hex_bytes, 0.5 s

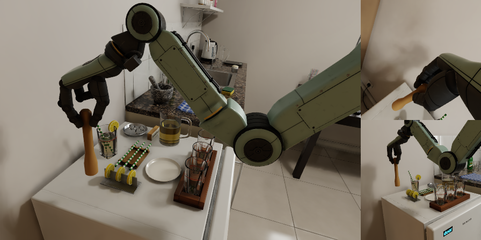R -206 246 449, -8 100 3, -99 -8 -6, 12, tips 21 39 148, 30 67 149, 8 74 149, -14 52 68. Camera 527, 4 45 89, 100 -9 0

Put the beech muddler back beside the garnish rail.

8147CEA4E800800800FED800800800800800800800800800800800800
